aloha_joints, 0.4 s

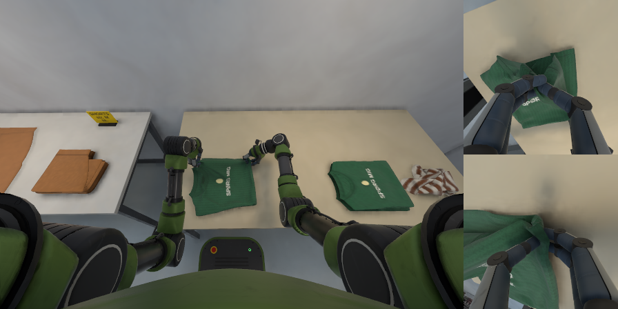R joints 2 19 69 60 -92 86, 576 -99 832, 0 34 -94, 2 -94 -34, 0, tips 0 -8 142, 12 9 145, -12 9 145. L joints -4 2 121 10 -84 167, 504 168 968, 0 0 -100, 94 -35 0, 0, tips 0 4 141, 12 0 142, -12 -8 144. Torso joints 669. Base. Head 0 57. Camera 104 0 1661, 54 0 -84, 0 -100 0
[-0.078, 0.028, 2.120, 0.181, -1.465, 2.907, 0.00, 0.000, 0.004, 0.141, 0.012, 0.000, 0.142, -0.012, -0.008, 0.144, 0.040, 0.327, 1.211, 1.040, -1.604, 1.507, 0.00, 0.000, -0.008, 0.142, 0.012, 0.009, 0.145, -0.012, 0.009, 0.145, 0.669, 0.000, 0.000, 0.000, 0.001, 1.002]

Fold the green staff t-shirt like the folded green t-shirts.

[-0.156, -0.031, 2.261, 0.190, -1.555, 2.907, 0.00, 0.000, -0.015, 0.129, 0.012, 0.012, 0.136, -0.012, 0.011, 0.135, 0.040, 0.327, 1.211, 1.040, -1.604, 1.507, 0.00, 0.000, 0.014, 0.129, 0.012, -0.009, 0.136, -0.012, -0.009, 0.136, 0.669, 0.000, 0.000, 0.000, -0.001, 1.003]
